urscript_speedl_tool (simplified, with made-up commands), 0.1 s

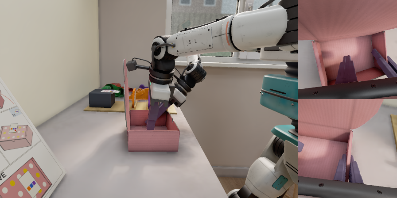R 8 255 758, -67 74 -5, -8 -1 100, 9. L 13 225 623, -12 94 32, -6 -33 94, 0. Camera 277, 1 21 98, 100 -3 0

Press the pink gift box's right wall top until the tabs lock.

right: speedl(in_tool([0.004, 0.006, -0.006, 0.07, 0.01, 0.00]), a=5)
right: rq_move(244)
left: speedl(in_tool([0.025, 0.218, -0.066, 0.34, -0.03, 0.02]), a=5)
left: rq_move(252)
